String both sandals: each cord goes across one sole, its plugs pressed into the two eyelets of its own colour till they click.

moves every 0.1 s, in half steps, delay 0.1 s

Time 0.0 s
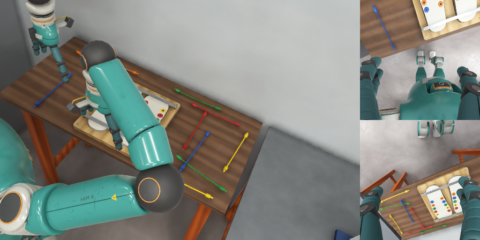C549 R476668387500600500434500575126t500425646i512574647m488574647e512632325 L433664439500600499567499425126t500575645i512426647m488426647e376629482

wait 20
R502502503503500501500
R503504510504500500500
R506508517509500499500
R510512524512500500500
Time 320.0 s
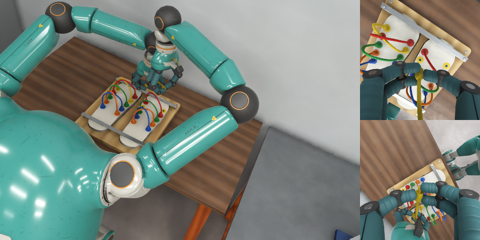C549 R516674433505599487418497443005t500487629i512509631m488509631e559633385 L504706465493599515600507504001t500512629i512493631m488494630e435646470

R489544509508504502500 L497504499483552503500
R487558510509506504500 L497506499479564501500
R485568509512506504500e512516497 L497516499480568498500t500496498e483524518
R483570510512506504500e512518497 L497534499483568499500t500495498i500506497m500503498
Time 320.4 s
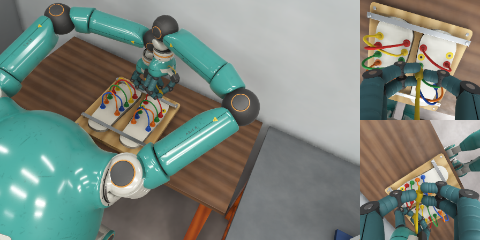C549 R514683435504600492416499445005t500487629i512509631m488509630e561636385 L503707465496600507595506469001t500512629i512493631m488494630e432650473

R486562511512506504500e508518502 L497552499487556501500m500504498
R487554510510504505500 L496572498489536504500i500507496
R491544508508504505500 L497572495489518509500t500494498m500505498
R491534505507504503500 L499560494489506513500t500495498m500504498
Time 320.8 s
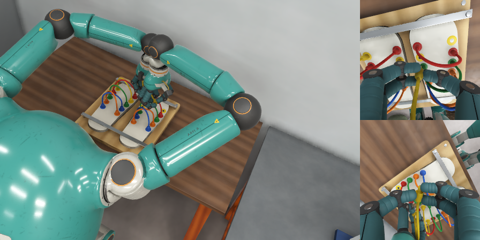C549 R510697438500600500414500449005t500487629i512509631m488509630e564640385 L503718465496600497575501434001t500512629i512493631m488494630e431659477

R495522503 L499536494493500511500t500496499i500506497
L500514496i500506496m500503498
hold
R498500501 L500500500500500500500t500496498
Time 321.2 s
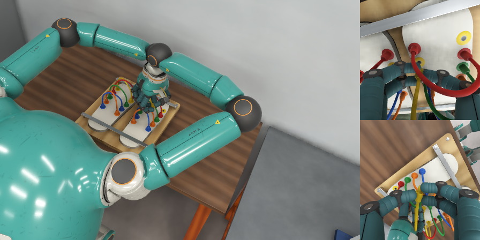C549 R509702438499600503413501450005t500487629i512509631m488509630e564642385 L502727463489599491573502432001t500512630i512493631m488494630e434665476

hold
hold
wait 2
R501500502
hold
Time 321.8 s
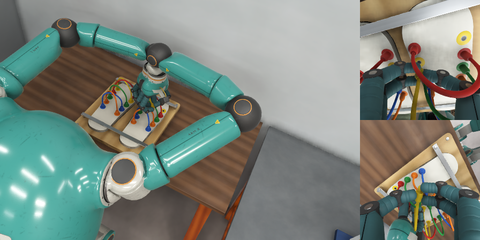C549 R509702438499600503413501450005t500487629i512509631m488509630e564642385 L502727463489599491573502432001t500512629i512493631m488494630e434665476

hold
hold
L501506502499500505500
L502514503496500509500
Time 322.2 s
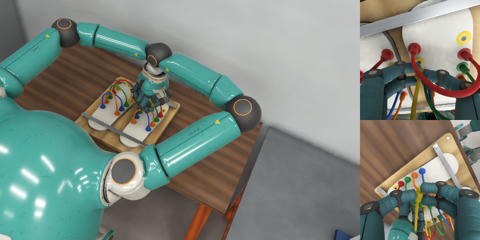C549 R509702439499600503413501450005t500487629i512509631m488509630e564642385 L502727464489599491573502432001t500512629i512493631m488494630e434665476

L498518501
L496514498
R500500500 L496512498t500495497i500505497m500504498
L500510500
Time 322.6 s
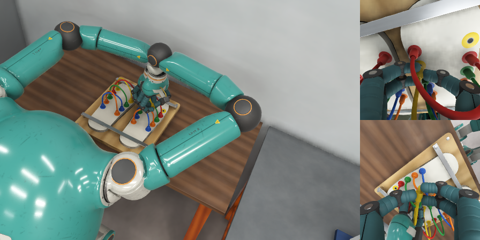C549 R509702439499600503413501450005t500487629i512509631m488509630e564642385 L502730463485598489573503432001t500512629i512493631m488494630e436667475

L502512499
L502514499t500495497i500506497
Lt500494497i500507497m500505497
Li500507497
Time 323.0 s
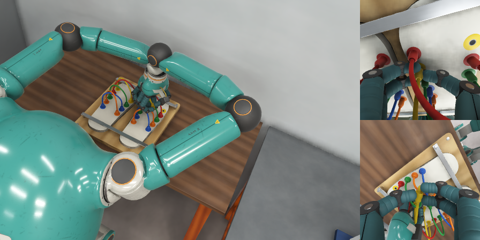C549 R509702439499600503413501450005t500487629i512509631m488509630e564642385 L502732464485598489573503432000t500511628i512493631m488494630e436668475

Lt500494497
hold
hold
Lt500496498i500503498m500501499
Lt500501500i500497499m500495500
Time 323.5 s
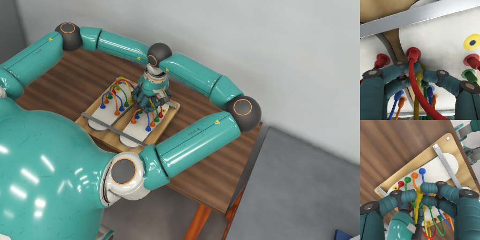C549 R509702439499600503413501450005t500487629i512509631m488509630e564642385 L502732464485598489573503432000t500511628i512493630m488495630e437668475

Lt500505501i500493500m500491501
Li500493500m500491501
Lt500504501i500493501m500492501
hold
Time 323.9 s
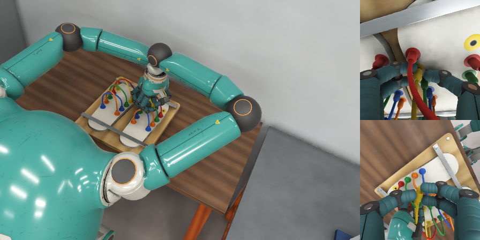C549 R510702439499600503413500450005t500487629i512509631m488509630e564642385 L502733463485598489573503432011t500515629i512486630m488487630e437668475

Li500499501m500496501
hold
L499494503502500496500
L499486503507500491500
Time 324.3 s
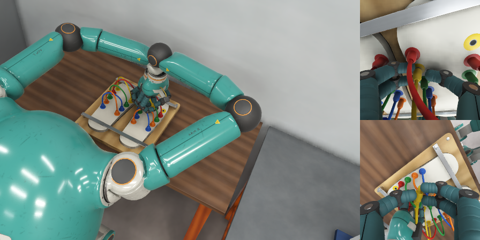C549 R510702439499600503413501450005t500487629i512509631m488509630e564642385 L502732463485598489573503432015t500516629i512485631m488484631e437668475

L499472503513500483500m500499500
L498466501518500475500i500501500
L500478500512500481500m500501500
L500492500m500502499
